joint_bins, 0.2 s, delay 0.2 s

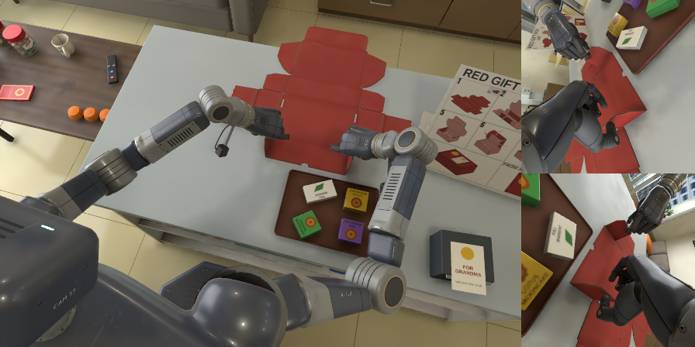R joints 57 59 -58 60 86 -84 -103, 560 -357 72, 34 -2 -94, 5 100 0, 16, tips 17 25 107, 17 69 108, 6 43 74, -10 40 66, -22 39 60. L joints -5 52 -46 63 48 -63 -51, 563 -125 71, 34 1 -94, -2 100 1, 16, tips 17 -25 106, 17 -69 108, 6 -44 74, -10 -40 66, -22 -39 60. Torso joints 588. Base. Camera 87 -263 952, 37 14 -92, 25 -97 -4

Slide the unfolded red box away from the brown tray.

128 128 128 127 128 128 127 42 128 128 128 128 128 128 128 128 128 128 128 128 128 128 128 128 128 128 127 128 129 128 43 128 128 128 128 128 128 128 128 128 128 128 128 128 128 128 128 128 128 128
